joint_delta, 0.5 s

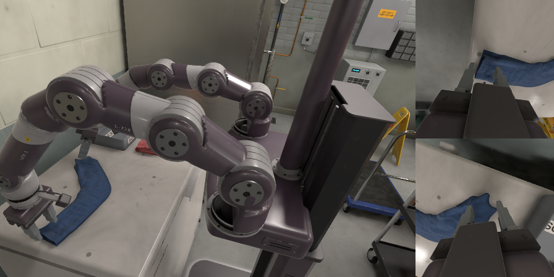R joints -5 71 9 46 25 38 -43, 676 -81 896, 28 28 -92, 52 -85 -10, 52. L joints 9 58 6 78 9 37 -15, 554 244 897, 4 -9 -99, 1 -100 9, 44. Torso joints 767. Base. Camera 85 551 1484, 14 -83 -54, -97 -23 10

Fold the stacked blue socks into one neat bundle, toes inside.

R501508494491495510494500 L503496505504504498420500 B500500500
